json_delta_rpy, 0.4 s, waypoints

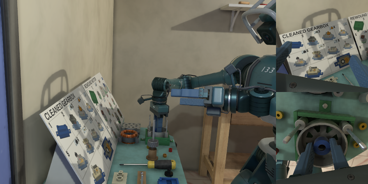R 459 -186 57, 0 0 -100, 21 -98 0, 30. L 476 220 297, 89 -45 -7, -44 -81 -38, 110. Base. Camera 670 921 453, -10 -98 -20, -99 9 4

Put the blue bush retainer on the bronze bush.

{"right": {"position": {"x": 0.6, "y": -0.3, "z": -10.1}, "rotation": {"roll": 0.2, "pitch": -0.1, "yaw": 0.0}, "grip": 0.19}, "left": {"position": {"x": 0.0, "y": -0.1, "z": 0.0}}}
